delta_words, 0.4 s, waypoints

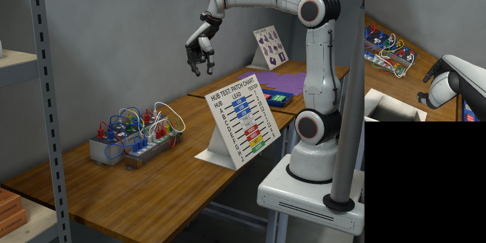R 87 386 1593, 20 97 -16, -75 26 61, 21, tips 21 37 176, 22 96 178, 9 62 105, -14 57 94, -30 56 84. Base. Camera 1560, 0 36 93, 100 -1 0

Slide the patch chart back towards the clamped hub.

R right 130 up 10 away 9 tipnear 8 ccw 1 tipright 9 open 1t500500500i500500500m500500500r500500499l500500500 B500500500
